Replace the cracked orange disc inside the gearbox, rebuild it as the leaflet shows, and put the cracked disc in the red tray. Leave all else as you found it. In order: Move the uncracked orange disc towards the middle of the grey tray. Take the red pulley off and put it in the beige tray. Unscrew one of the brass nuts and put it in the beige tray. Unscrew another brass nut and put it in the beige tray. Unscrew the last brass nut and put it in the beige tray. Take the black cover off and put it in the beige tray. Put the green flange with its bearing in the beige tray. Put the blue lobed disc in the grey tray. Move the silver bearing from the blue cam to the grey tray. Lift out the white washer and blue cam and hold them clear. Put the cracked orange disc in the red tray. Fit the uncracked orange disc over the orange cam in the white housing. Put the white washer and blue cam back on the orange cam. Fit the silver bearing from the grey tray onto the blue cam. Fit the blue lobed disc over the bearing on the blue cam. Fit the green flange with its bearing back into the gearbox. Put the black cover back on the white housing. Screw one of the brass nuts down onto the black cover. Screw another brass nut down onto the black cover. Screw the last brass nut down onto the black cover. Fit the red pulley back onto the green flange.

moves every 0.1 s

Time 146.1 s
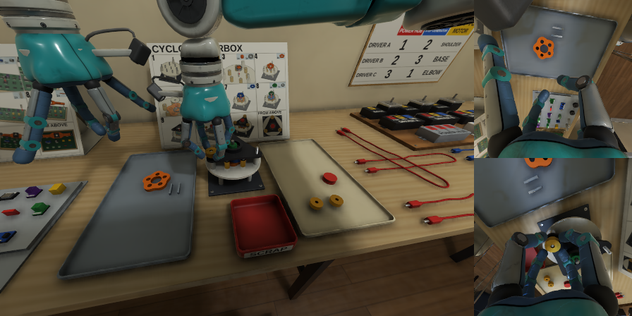C538 R487549314500600500584500555029t500479623i521500623m500521623r479500623e559488306 L446533307500600500589500454022t500518623i592500612m500482623r409500613e385476268 E490538

R500499499500498500500t500506500i495500500m500495500r505500500
R500499499500494500500
R500499499501477500500t500506500i495500500m500495500r505500500
R501498499501458500500t500500499i494500500r505500500e500492502
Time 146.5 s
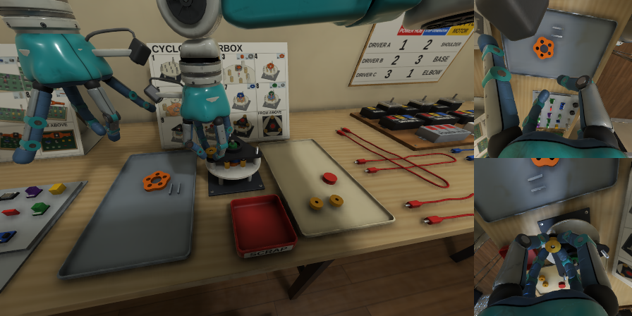C538 R486550314500600500579500562022t500482624i518500624m500518623r482500623e559488306 L446533307500600500589500454022t500518623i592500612m500482623r409500613e385476268 E490538

R501498500500448499500t500505497i494500497m500494497r505500497
R501499500500446499500t500511494i487500493m500487493r512500493
R501499499500446500500t500515493i482500490m500483491r516500491
R501498499500446500500i482500490m500483491r517500491e500493501
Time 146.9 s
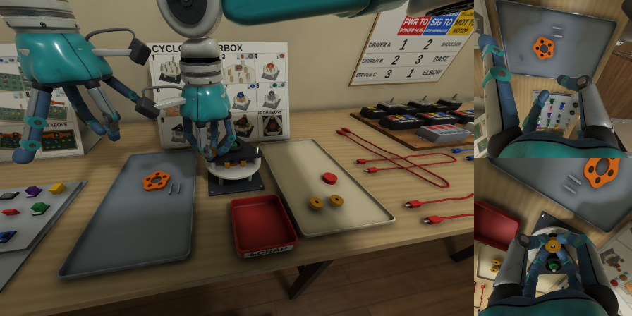C538 R486549314500600501513499599020t500483623i517500623m500516623r483500622e559485307 L446533307500600500589500454022t500518623i592500612m500482623r409500613e385476268 E490538

R501498499500444499500t500515493i480500489m500481490r518500491
R501498500500444499500
R501498499500445500500r517500491
R501498499500446500500e499493501
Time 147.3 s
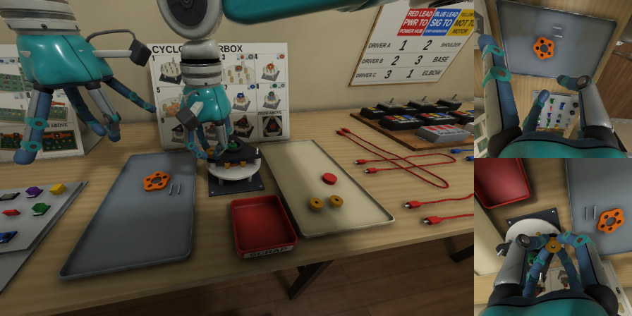C538 R487550314500600500435500576019t500484623i517500623m500516623r484500622e558483307 L446533307500600500589500454022t500518623i592500612m500482623r409500613e385476268 E490538

R501498499501445500500
R501498499501444500500
R501498499500444499500
R501498499500445499500
